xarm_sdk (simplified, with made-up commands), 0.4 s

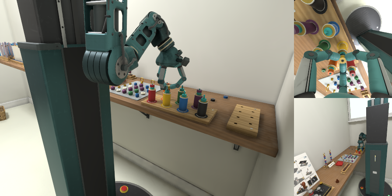R 124 237 84, 1 0 -100, -87 -50 -1, 15, tips 0 -17 135, 12 7 136, -14 8 135. Base. Camera 373 -322 278, -49 80 -36, 85 53 3
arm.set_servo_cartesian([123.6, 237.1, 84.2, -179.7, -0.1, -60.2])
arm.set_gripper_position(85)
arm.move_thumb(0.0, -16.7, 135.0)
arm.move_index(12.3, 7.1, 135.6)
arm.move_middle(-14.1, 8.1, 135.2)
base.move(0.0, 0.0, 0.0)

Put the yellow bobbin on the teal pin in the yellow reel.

arm.set_servo_cartesian([123.5, 237.4, 75.1, -179.6, -0.1, -60.2])
arm.set_gripper_position(2)
arm.move_thumb(0.0, -11.5, 132.1)
arm.move_index(2.7, 1.3, 129.3)
arm.move_middle(-4.6, 2.4, 129.1)
